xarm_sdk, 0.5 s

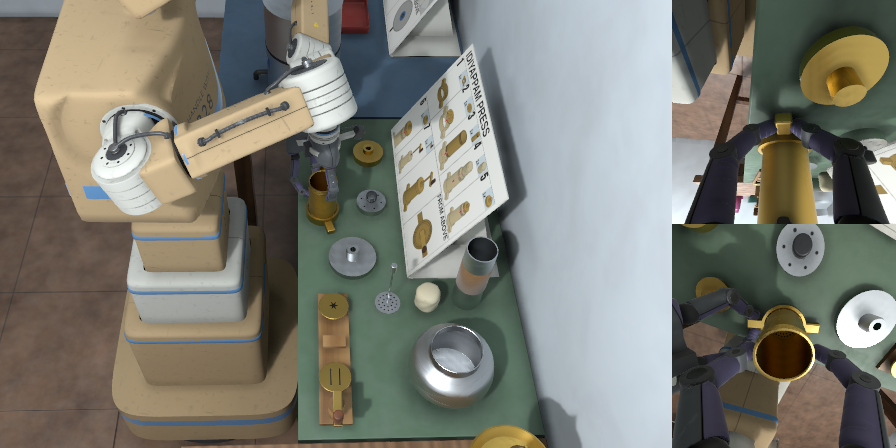R 312 -11 100, 0 0 -100, 35 -94 0, 56, tips 0 -37 146, 0 36 146. L 297 39 15, 16 -49 -86, 95 30 0, 11, tips 0 14 145, 0 -14 146. Base. Camera 277 -942 1219, 4 59 -80, 100 -3 3
right.set_servo_cartesian([312.0, -11.1, 100.0, 179.8, 0.0, 20.2])
right.set_gripper_position(374)
right.move_thumb(0.0, -36.6, 145.6)
right.move_index(0.0, 35.6, 146.1)
left.set_servo_cartesian([296.7, 38.8, 15.1, 179.9, 30.9, 107.5])
left.set_gripper_position(76)
left.move_thumb(0.0, 14.1, 144.9)
left.move_index(0.0, -13.8, 145.7)
base.move(0.0, 0.0, 0.0)

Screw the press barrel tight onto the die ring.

right.set_servo_cartesian([312.1, -10.6, 100.6, 180.0, 0.5, -17.9])
right.set_gripper_position(257)
right.move_thumb(0.0, -7.0, 137.0)
right.move_index(0.0, -7.5, 129.9)
left.set_servo_cartesian([295.7, 39.0, 14.2, 180.1, 30.7, 107.5])
left.set_gripper_position(1)
left.move_thumb(0.0, -11.5, 131.1)
left.move_index(0.0, 22.0, 123.8)
base.move(0.2, 0.1, 0.0)
